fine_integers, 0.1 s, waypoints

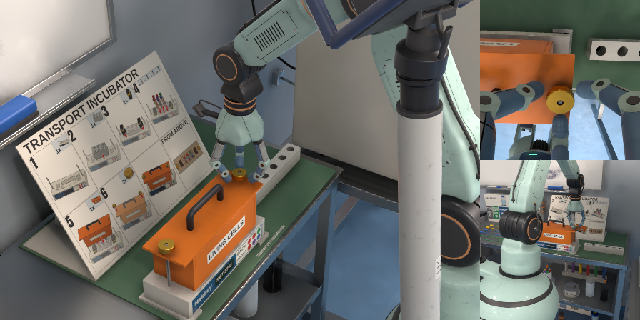R 426 12 942, 1 0 -100, -30 -95 0, 38, tips 0 -27 147, 24 14 147, -24 14 147. Base. Camera -389 910 1884, 54 -59 -60, -74 -67 0
42580,1152,94242,-31033,4822,-79,3836,0,-2674,14693,2378,1370,14661,-2354,1393,14682,0,0,0

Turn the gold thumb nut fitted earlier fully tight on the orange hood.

42659,1360,96739,-31054,4705,-79,3918,0,-2669,14697,2350,1408,14673,-2349,1377,14687,-22,17,-1
